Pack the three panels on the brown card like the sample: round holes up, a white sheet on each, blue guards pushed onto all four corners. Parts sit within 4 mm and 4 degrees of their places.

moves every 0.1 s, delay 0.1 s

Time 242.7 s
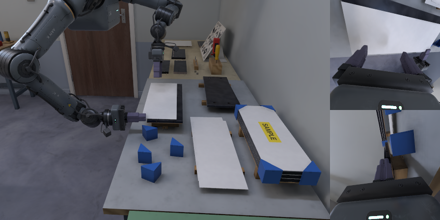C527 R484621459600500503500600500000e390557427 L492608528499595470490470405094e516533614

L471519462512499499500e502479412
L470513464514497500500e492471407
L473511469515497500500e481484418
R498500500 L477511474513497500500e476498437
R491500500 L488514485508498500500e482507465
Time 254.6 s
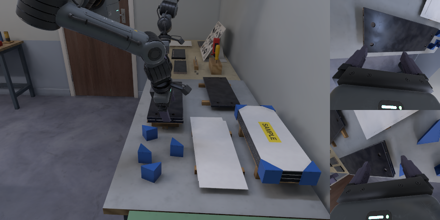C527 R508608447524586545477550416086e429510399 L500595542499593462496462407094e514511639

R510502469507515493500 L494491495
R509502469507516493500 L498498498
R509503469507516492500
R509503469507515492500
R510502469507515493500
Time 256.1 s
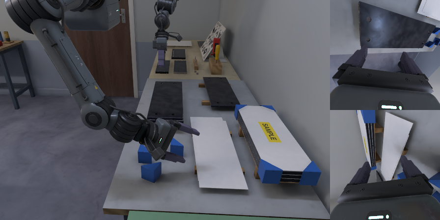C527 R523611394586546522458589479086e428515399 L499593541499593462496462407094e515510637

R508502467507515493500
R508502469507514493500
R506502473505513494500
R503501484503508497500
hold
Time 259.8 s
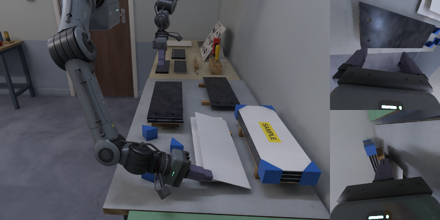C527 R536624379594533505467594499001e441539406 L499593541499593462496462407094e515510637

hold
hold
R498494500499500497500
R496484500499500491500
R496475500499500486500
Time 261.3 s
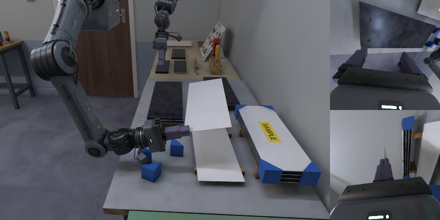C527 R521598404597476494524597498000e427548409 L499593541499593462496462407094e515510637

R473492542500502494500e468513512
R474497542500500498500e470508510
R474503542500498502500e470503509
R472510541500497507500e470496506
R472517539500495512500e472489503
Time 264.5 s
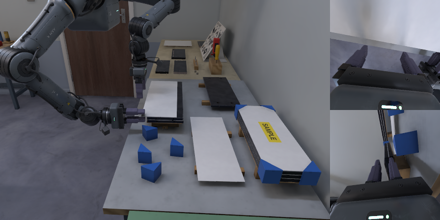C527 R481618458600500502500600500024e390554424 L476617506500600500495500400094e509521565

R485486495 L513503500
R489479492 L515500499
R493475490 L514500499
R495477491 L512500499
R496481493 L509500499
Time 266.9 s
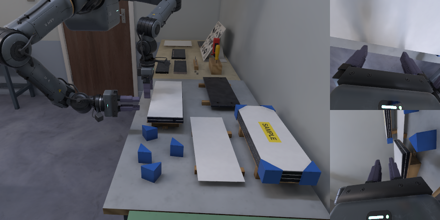C527 R482604459599508512493599493024e397538411 L485613508500600499495499400094e512517571

R538497529492486509500 L527491530497499500500
R538497529492486510500 L533499533496499501500
R537497527492487510500 L535503534496500501500
R536497527491487510500 L535503535496500500500
R536497527491487510500 L535503535496500500500
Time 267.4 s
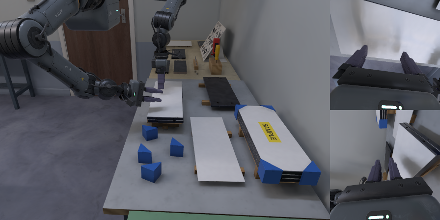C527 R503602475590529533479594474024e413532404 L503611526500600492496492400094e520513597

R536497527492486510500 L535503534496500500500
R537497527492486510500 L536502534496500500500
R536497526492487510500 L536502534496500500500
R535497526492487510500 L535503535496500500500
R534498525492486510500 L535503535496500500500e493495538
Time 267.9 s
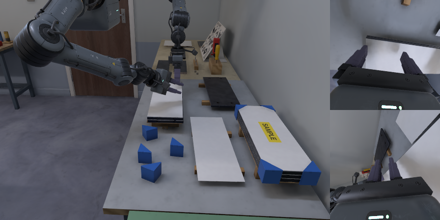C527 R524600490572550547472584453024e425538405 L522613545500599484496484401094e519512622

R533499523491486510500 L536502534496499500500
R533499522491487510500 L536502534496499500500
R532499522491487510500 L536502535496500500500
R531499521491486510540 L536502535496500500500
R530499519491486510540 L535502534496500500500
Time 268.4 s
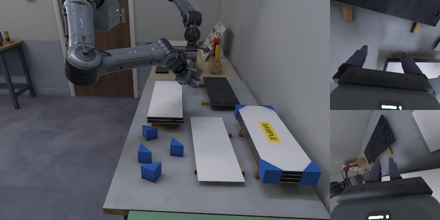C527 R542599502549570553472570434024e452554416 L542614564499597476496476403094e514511639

R529500517490486510540 L535503534496500500500
R527501515490486509540 L535503534496500500500
R526502514490486508540 L536502534496499500500
R524504512490486508540e553477531 L535502534496499500500e498499503
R523506509491486508540e550467529 L535502534496500500500
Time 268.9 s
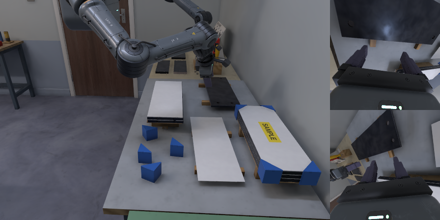C527 R557601511522585548482552416061e484549434 L562615583499595469497469405094e511511645

R526508506491486508533e547463534 L535502533496500500500
R528513506491487507500e545463543 L533502532496500500500
R529521504492490505500e537468546 L529502528497500500500
R530528501495494503500e530476550 L523502523498499500500
R525528498e519489544 L512501512
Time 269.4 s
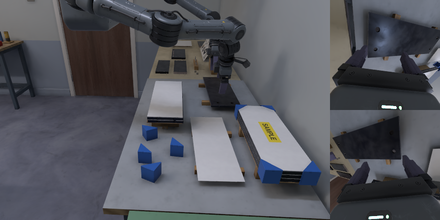C527 R573610514501592538496538408094e506531458 L579616599499593462497462407094e513514640

R518522497499500500500 L504500504
R509514498 L500501500
hold
hold
hold
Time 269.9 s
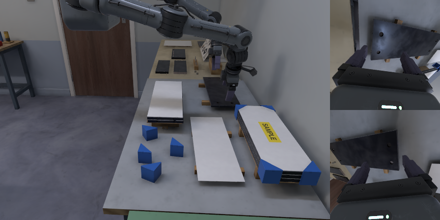C527 R578616513501593538497538407094e509530469 L580616600499593462497462407094e514515639

hold
hold
R499510501 L500510498500501500500
R499520503 L501520496
R498524506 L500525494
R499522508 L500522493
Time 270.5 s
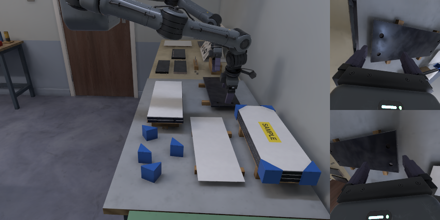C527 R577622514501593538496538407094e509533473 L580622599498593462497462407094e515520635

R500515510 L500514491
R501506512 L500506489
R502502512 L500501487
R501500512 L500500487
R500499513 L499500486
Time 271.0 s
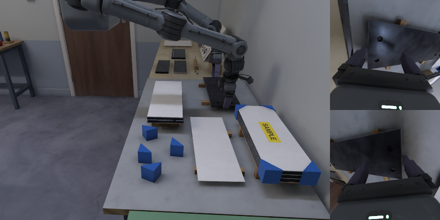C527 R577628518501593536496536407094e509535482 L580627596499593464497464407094e515522632

hold
R500498513
hold
hold
R499488513 L499489486
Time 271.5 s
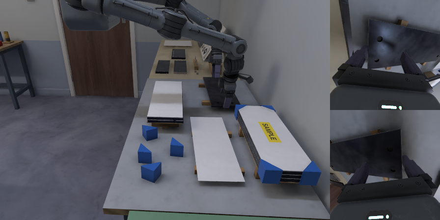C527 R577628518501594534496534406094e509534483 L580628596499594466497466406094e515522631

R497479511 L497479485
R492474506 L492473479
R483473501 L483473474
R476473495 L475475469
R472474493 L472476467
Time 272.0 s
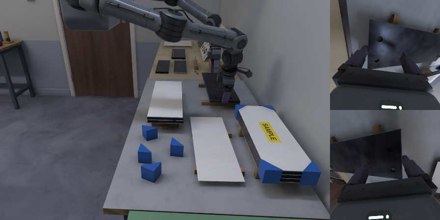C527 R572618514501594533496533406094e506533459 L575617592499594467497466406094e513513641

R471476492505500499500 L471476466
R470478491 L470477465
R469481490e478496459 L468481464
R467484489e478486459 L466484462
R464488487e475486460 L464487461
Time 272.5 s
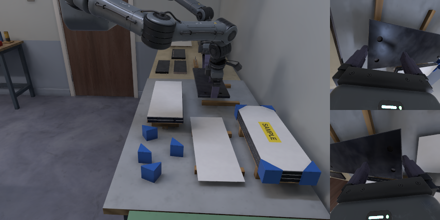C527 R555608502502594533495533406094e494530435 L558608580499594467497467406094e509508649

R462491485 L462490459
R460494485 L460494459494501500500
R460497485 L460497459e502505498
R461498485 L461497459e505504493
R462498485 L461497458
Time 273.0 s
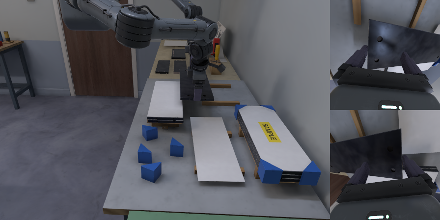C527 R533606488502594533495533406094e476527416 L537606565499594467497467406094e509509649

R462498485505500500500 L460497458494501500500
R461499485 L460497458
R461499485 L461497458
R463499486 L462497459
R469499491 L467497464
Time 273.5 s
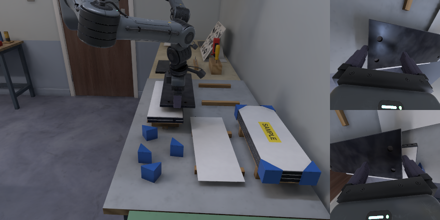C527 R514606474502595532494532406094e458523406 L518607551499594467496467406094e513512642

R477498497 L475497470
R488498505 L487496478e502505492
Le500502498
hold
hold
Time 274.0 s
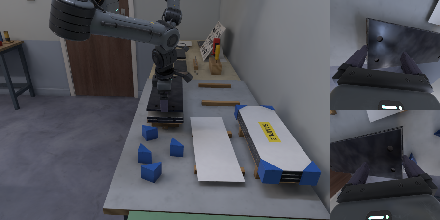C527 R504607466502595532494532406094e447518402 L508607544499594467495467406094e515513635

L499496486
hold
R501498513
hold
hold
R500504513 L498502486
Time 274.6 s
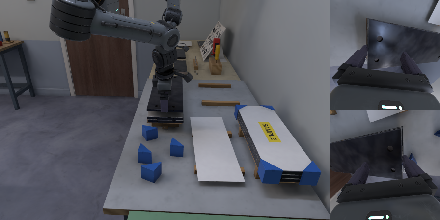C527 R503607466501595532494532406094e447518402 L508607544498594467495467406094e515513635

R499510513 L498508486
R499511513 L498509486
R500508513 L499506488
R501503508 L499501493
R501499502 L500498499
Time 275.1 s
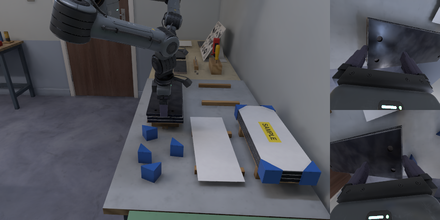C527 R503612466502594533495533406094e447520402 L507612544498594466495466406094e515517636

R500498496 L500498504
R500498492 L500498507
R500499493 L500499507
hold
hold
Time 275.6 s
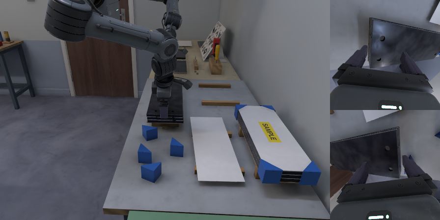C527 R503611464502593537495537407094e444519401 L507611546499593462496462408094e513517641

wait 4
L501500500
hold
hold
hold
R500489498 L500490502
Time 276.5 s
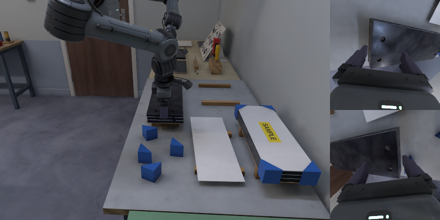C527 R503611464502593537495537407094e444519401 L507611546498592462496462408094e512517641

R500479494501501499500 L500479503
R504482485503506497500 L496473500e501481501
R507490477505511495500 L490471495
R509496473506514494500 L486471490
R510501472507515494500 L485474488
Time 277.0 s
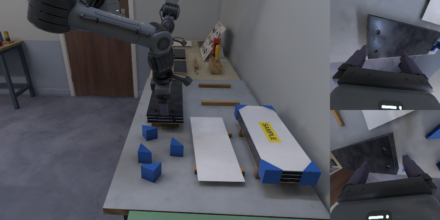C527 R506604455514590542485544411094e433512399 L504597545499592462496462408094e513509641

R510504472507515493500 L487479489
R510504472507515493500 L489483491
R510504472507515493500 L493490494
R510504472507515493500
R510503472507515493500
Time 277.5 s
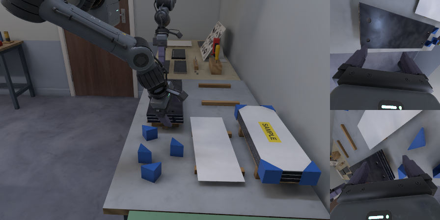C527 R511606439538580546467558425094e423506399 L499589541499592462496462408094e515504637

R509503472507515493500
R510503471507515493500
R510504471506515493500
R510503471506515493500
R510503471507515493500
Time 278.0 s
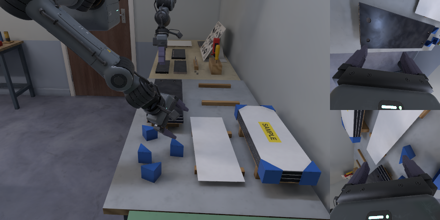C527 R516608425558569543458570443094e421505399 L499589541499592462496462408094e515504637

R510503471507515493500
R510503471507515493500
R509503470507516493500
R509503470506516493500
R509503470506515493500
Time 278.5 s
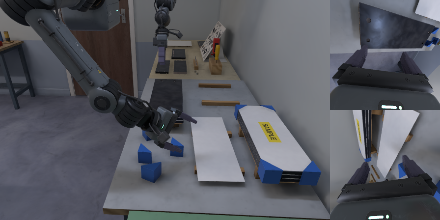C527 R522610406579554530455583469094e424509399 L499589541498592462496462408094e515504637

R509503470507515493500
R509504470507515493500
R509503470506515493500
R508503471506514494500
R507502475505512495500
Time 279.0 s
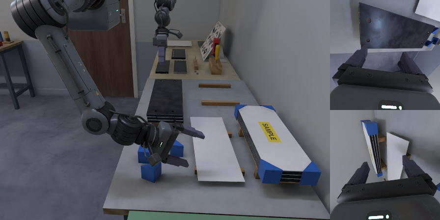C527 R526611391590542514459591490094e429516399 L499589541499592462496462408094e515504637

R504502486503507497500
R501501496501503498500
hold
hold
hold
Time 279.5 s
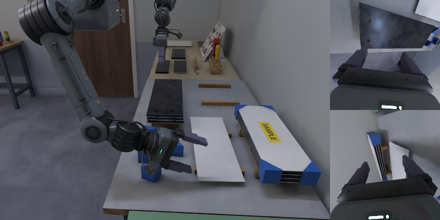C527 R527612386593537507463593497094e431520400 L499589541499592462496462408094e515504637

R501511500
R502523500
R503527501e517523506
R503524500e516521507
R506515499
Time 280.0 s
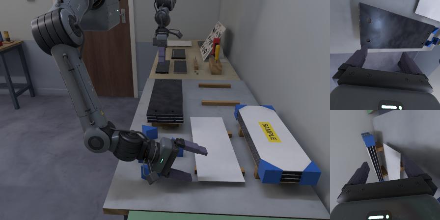C527 R529622386593537507463593497094e438530402 L499589541499592462496462408094e515504637

R507508500
R511503501
R513501501
R514499501 L500500500
R513499501
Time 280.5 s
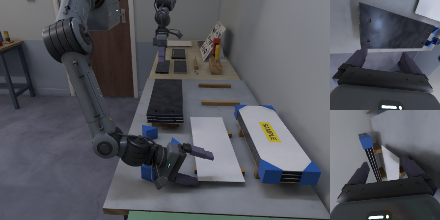C527 R535624386593537507463593497094e441533404 L499589541499592462496462408094e515504637

R508500500
hold
hold
R500500500500500501460
R500500500500500500460
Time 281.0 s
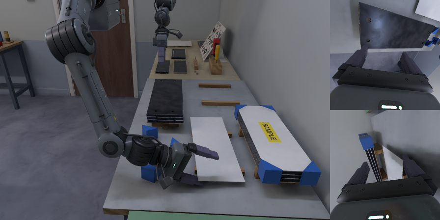C527 R537624386592538507462593497094e442533404 L499589541498592462496462408094e515504637

R500500500500500500460
R500500501500500500460
R500500500500500500460
R500500500500500500460
R500500500500500500460
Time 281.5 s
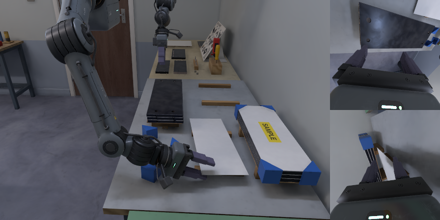C527 R537624387592538507463593497030e442533404 L499589541499592462496462408094e515504637

R500500500500500500470
hold
R500500500
hold
hold
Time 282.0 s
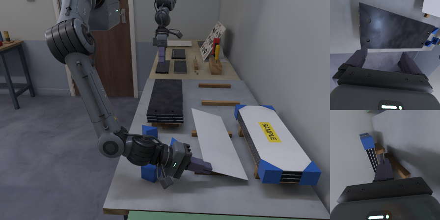C527 R537624386593536507464593498001e442534404 L499589541499592462496462408094e515504637

R496495500499500496500
R492485501499501490500
R490477501500502486500
R490473501500502483500
R489471505500502482500
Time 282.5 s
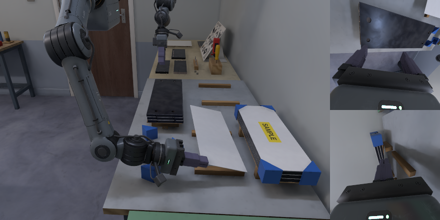C527 R533615387599517505484599498000e440537405 L499589541498592462496462408094e515504637

R487472512500503482500
R484475525498504484500
R482479536496506487500e486505500
R483482538496506489500e482506501
R485486535496505491500e481510503
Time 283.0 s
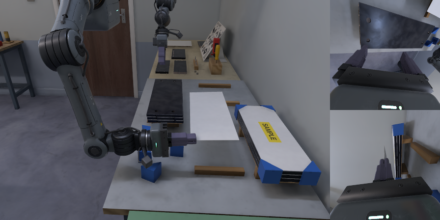C527 R524602401599490496510599494000e433540406 L499589541498592462496462408094e515504637

R486487534496505492500e476515506
R485487536496505492500e470519509
R483486538496505491500e468522513
R480487541496505492500e468523516
R477488544497504493500e468523519
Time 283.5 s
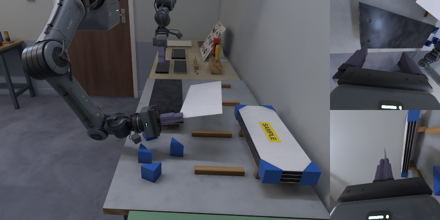C527 R515595422596475487523596484000e418550411 L499589541498592462496462408094e515504637

R474493544e467519519
R472500543500500499500e466514518
R472510535503497505500e469503512
R474518526506493510500e473491504
R476522518507490512500e477484499
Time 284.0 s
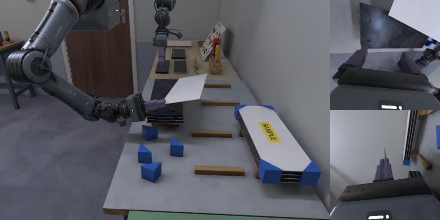C527 R500597443597480489518598487000e400553418 L499589541498592462496462408094e515504637

R476524516508490513500e480483498
R474523522507492512500e484486499
R471520528506494509500
R475514527503496506500
R482506522
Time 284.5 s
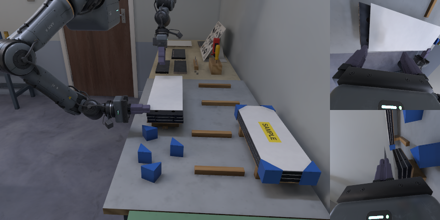C527 R486608455600500501500600499000e392548419 L499589541498592462496462408094e515504637

R491501513
hold
R500500500501500499500
hold
hold
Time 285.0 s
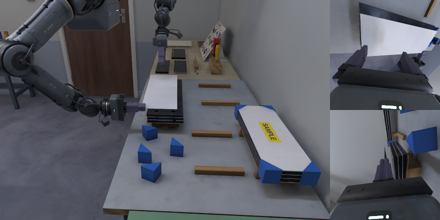C527 R484609459600500502500600500000e390549420 L499589541499592462496462408094e515504637

R500507501 L494505491503500500500
R500513501 L487511481506500500500
R500513499 L480516472509500500500
R500511499500500501524 L476519466511500499500e511501425
L474521463511500499500e504503417
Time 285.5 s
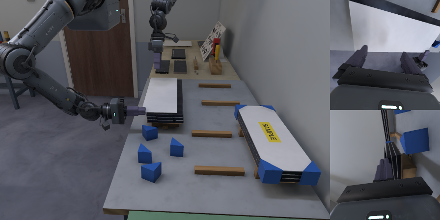C527 R484614459600500501500600500000e389552423 L492595532498596472496472404094e519505621

R500502500 L474522463512500499500
L473522463512500500500
L474521464511500500500
L479521469510500499500
R499500500 L485521476508500499500
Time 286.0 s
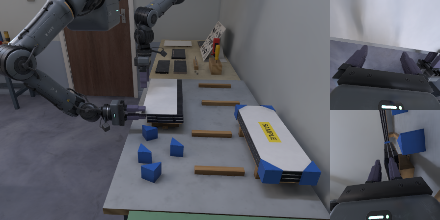C527 R484615459600500501500600500024e389553424 L477608510500600496496496400094e513512571

R491500500 L494520486
R484498500 L504519495501500500500
R482493498 L510512500
R485486494 L512503500
R489479492 L514499498
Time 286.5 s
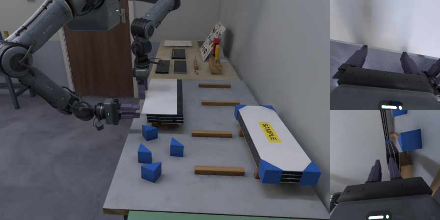C527 R476611458600501501499600500024e387548422 L479616506500600500496500400094e509516566

R493475491 L514499499
R495477491 L512500500
R496482493500500499500 L509500500
R498490497 L505500500
R499497499
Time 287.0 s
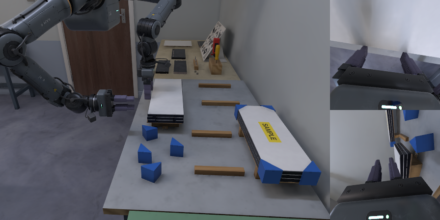C527 R474601454600500502500600500024e389539415 L484616506500600499496499400094e510515567

R500499500
hold
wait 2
R501504499497501505500 L498489500
R502507497494502511500 L496478503500500499468
R502509495493503514500 L501477516500500498500
